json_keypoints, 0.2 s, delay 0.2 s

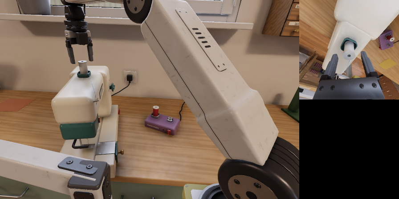R 499 422 1215, 0 0 -100, 73 -68 0, 54. Camera -46 155 1348, 89 3 -46, 6 -100 3
{"arm": {"points": [498.7, 422.4, 1335.2, 471.3, 447.6, 1215.2, 526.0, 397.1, 1215.2]}}

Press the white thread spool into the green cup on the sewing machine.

{"arm": {"points": [470.9, 398.7, 1386.7, 443.5, 423.9, 1266.7, 498.2, 373.4, 1266.7]}}
